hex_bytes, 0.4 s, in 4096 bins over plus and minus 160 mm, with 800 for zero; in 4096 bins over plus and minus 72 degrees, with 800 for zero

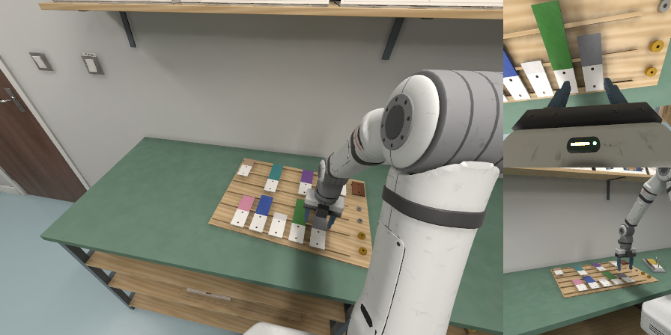R 222 609 436, 1 100 0, 94 -1 -35, 65. Base. Camera 698, 0 65 76, 100 0 0

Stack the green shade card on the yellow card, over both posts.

7305AA98780880A7C7692800800800
